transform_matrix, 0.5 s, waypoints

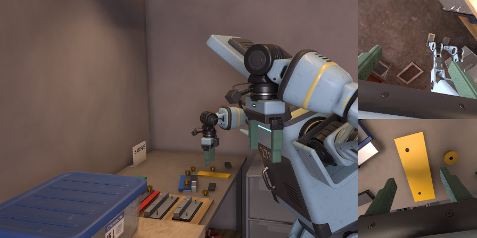R 187 -520 75, 0 1 -100, -55 -83 -1, 72. L 311 368 365, 0 1 -100, 0 -100 -1, 110. Base. Camera 661 1129 589, -19 -97 -17, -98 20 -3
right matrix: 0.835 -0.550 0.003 0.187 -0.550 -0.835 0.008 -0.520 -0.002 -0.009 -1.000 0.075; gripper: 0.072
left matrix: 1.000 0.000 -0.004 0.311 0.000 -1.000 0.007 0.368 -0.004 -0.007 -1.000 0.365; gripper: 0.110
base: 0.000 0.000 0.000

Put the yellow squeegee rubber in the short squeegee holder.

right matrix: 0.835 -0.550 -0.002 0.171 -0.550 -0.835 0.000 -0.506 -0.002 0.001 -1.000 0.015
